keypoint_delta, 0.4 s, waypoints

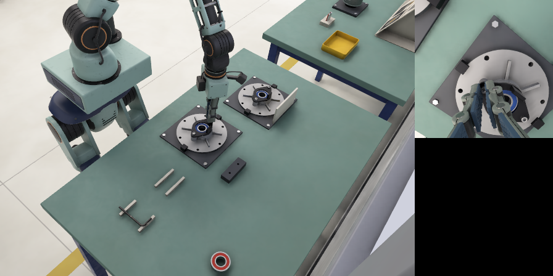R 56 846 801, -1 100 0, 25 0 -97, 8. Camera 1769, 4 77 64, 100 -5 0

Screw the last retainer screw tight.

R499499500497501513505501485
